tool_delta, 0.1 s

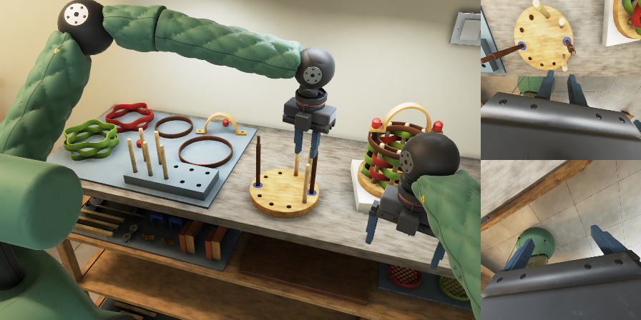R 301 580 539, 0 100 0, 85 0 -53, 110. L 151 530 812, 0 100 0, 85 0 -53, 28. Camera 718, -1 57 82, 100 1 0

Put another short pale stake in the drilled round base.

R501500500 L490466491500500502500
